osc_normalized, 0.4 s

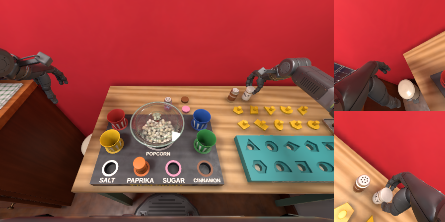R 619 -443 967, 0 0 -100, 100 9 0, 39, tips 15 16 124, 25 71 125, 6 69 125, -10 43 56, -22 42 51. L 451 399 1109, 0 0 -100, -99 -17 0, 86, tips 15 3 125, 24 -98 125, 6 -97 125, -10 -40 66, -21 -39 59. Base. Head 0 52. Camera 68 0 1472, 62 0 -79, 0 -100 0

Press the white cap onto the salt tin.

[0.000, 0.000, 0.000, 0.000, 0.000, 0.000, -0.13, 0.000, -0.025, 0.000, 0.000, 0.052, 0.000, 0.000, 0.058, 0.000, 0.001, -0.013, 0.036, -0.001, -0.008, 0.021, 0.000, 0.000, 0.000, 0.000, 0.000, 0.000, -0.78, 0.000, 0.000, 0.000, 0.000, 0.000, 0.000, 0.000, 0.000, 0.000, 0.000, 0.000, 0.000, 0.000, 0.000, 0.000, 0.000, 0.000, 0.000, 0.000, 0.000]
